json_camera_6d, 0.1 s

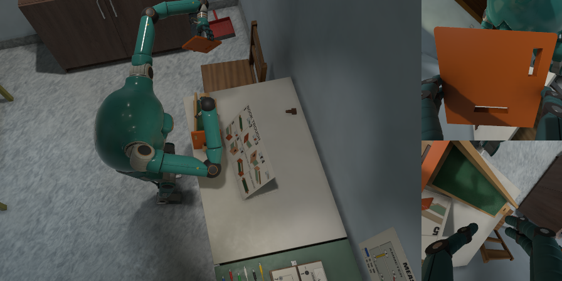R -16 -173 1865, -1 -3 100, -73 -69 -3, 46, tips 0 -33 145, 12 31 146, -12 31 147. L -44 -520 1918, 1 99 -16, -52 14 85, 126, tips 0 88 137, 12 -85 140, -12 -86 140. Base. Camera 1827, -6 -43 -90
{"right": {"position": [-0.016, -0.173, 1.865], "rotation": [-0.688, 0.725, 0.014, -0.725, -0.688, -0.031], "gripper": 0.046, "thumb": [0.000, -0.033, 0.145], "index": [0.012, 0.031, 0.146], "middle": [-0.012, 0.031, 0.147]}, "left": {"position": [-0.044, -0.520, 1.918], "rotation": [-0.857, -0.074, -0.510, -0.515, 0.137, 0.846], "gripper": 0.126, "thumb": [0.000, 0.088, 0.137], "index": [0.012, -0.085, 0.140], "middle": [-0.012, -0.086, 0.140]}, "base": [0.000, 0.000, 0.000]}

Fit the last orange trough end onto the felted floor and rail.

{"right": {"position": [-0.034, -0.196, 1.890], "rotation": [-0.518, 0.855, -0.030, -0.855, -0.518, 0.008], "gripper": 0.046, "thumb": [0.000, -0.033, 0.146], "index": [0.012, 0.031, 0.147], "middle": [-0.012, 0.031, 0.147]}, "left": {"position": [-0.046, -0.504, 1.958], "rotation": [-0.695, -0.121, -0.709, -0.718, 0.156, 0.678], "gripper": 0.126, "thumb": [0.000, 0.062, 0.148], "index": [0.012, -0.065, 0.148], "middle": [-0.012, -0.067, 0.147]}, "base": [0.000, 0.000, 0.000]}
